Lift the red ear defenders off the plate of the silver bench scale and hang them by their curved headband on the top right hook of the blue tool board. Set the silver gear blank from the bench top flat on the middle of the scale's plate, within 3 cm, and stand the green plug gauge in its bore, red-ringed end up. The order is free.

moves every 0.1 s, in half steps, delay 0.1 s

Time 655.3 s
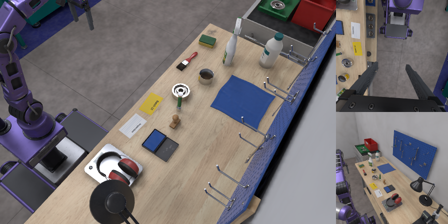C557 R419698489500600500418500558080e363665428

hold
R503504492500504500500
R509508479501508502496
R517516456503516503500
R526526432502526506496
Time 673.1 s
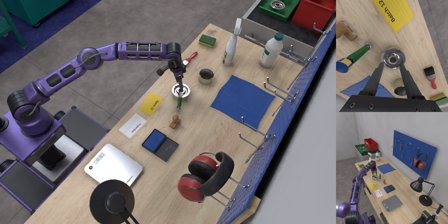C557 R527772464518598505473500596046e428713454

R508536506500498500500
R509544508
R508542506
R504536505
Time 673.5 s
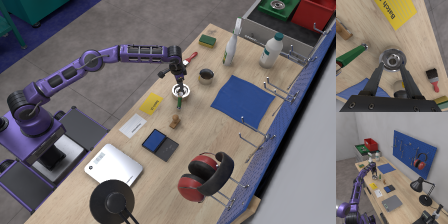C557 R529778466518598505472500596046e430717454

R503528503
R501522502
R500512500
R498504501
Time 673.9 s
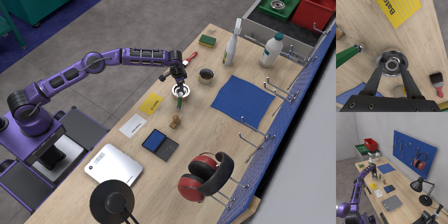C557 R530785466518598505473500596046e430720455

hold
R500500500500500500460
R500500500500500500460
R500500500500500500462
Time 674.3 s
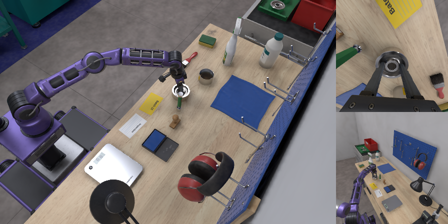C557 R530785466519598505472500596038e430720455

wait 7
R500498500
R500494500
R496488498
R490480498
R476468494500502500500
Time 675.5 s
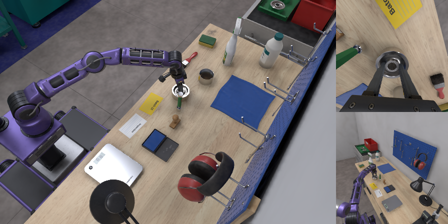C557 R529785466518598505473500596038e430720455

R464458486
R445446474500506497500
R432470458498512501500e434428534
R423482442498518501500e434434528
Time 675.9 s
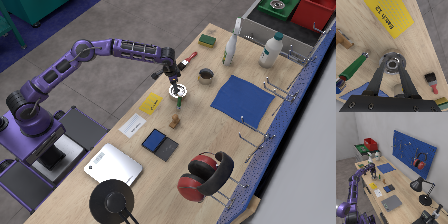C557 R520776462520598505476500597034e422708460

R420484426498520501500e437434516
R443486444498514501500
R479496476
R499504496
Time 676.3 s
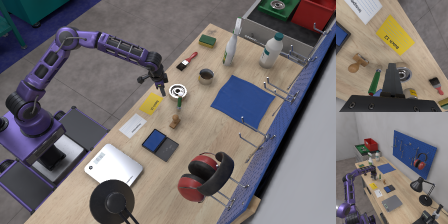C557 R506773450520598503487500599000e409694464

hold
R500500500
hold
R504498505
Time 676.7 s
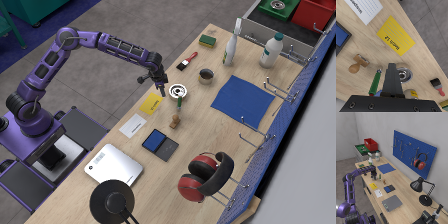C557 R507774450519598502487500599000e409694464

R512494511501496502500
R528492523500492503540
R544490536498490504540
R554492546498488507540
